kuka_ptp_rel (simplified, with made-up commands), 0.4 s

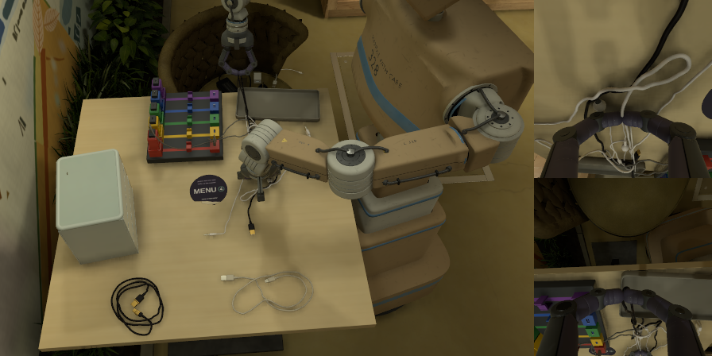R joints 111 64 -115 112 -65 10 -21, 376 -345 62, 9 24 -97, -93 36 0, 0, tips 0 -7 131, 0 7 132. L joints 87 -1 -98 56 -66 18 -44, 426 -12 6, -15 -38 -91, 97 -24 -6, 0, tips 0 7 130, 0 -7 131. Torso joints 398. Base. Camera 685 730 1124, -20 -53 -82, -94 34 1

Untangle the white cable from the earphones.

L: PTP_REL {A1 -0.37, A2 -0.21, A3 -0.31, A4 -0.52, A5 0.35, A6 0.02, A7 -0.30}
L: GRIP(7.6)
L: SET_thumb({thumb_x 0.0, thumb_y 18.9, thumb_z 8.2})
L: SET_index({index_x 0.0, index_y -25.3, index_z 13.2})
